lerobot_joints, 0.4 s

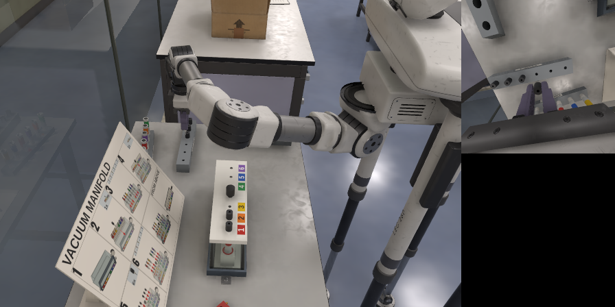R joints -29 107 91 101 74 85 109, 707 -195 120, 1 0 -100, 0 100 0, 15. Torso joints 578. Base. Camera 559 793 827, 0 -77 -64, -100 -3 3
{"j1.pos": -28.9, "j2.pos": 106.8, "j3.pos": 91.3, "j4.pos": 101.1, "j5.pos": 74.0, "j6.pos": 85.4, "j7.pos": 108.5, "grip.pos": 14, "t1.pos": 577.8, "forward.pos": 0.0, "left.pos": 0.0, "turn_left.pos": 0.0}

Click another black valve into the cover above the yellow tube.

{"j1.pos": -41.2, "j2.pos": 108.1, "j3.pos": 82.5, "j4.pos": 106.6, "j5.pos": 70.6, "j6.pos": 91.6, "j7.pos": 113.0, "grip.pos": 0, "t1.pos": 578.3, "forward.pos": -0.2, "left.pos": 0.0, "turn_left.pos": 0.0}
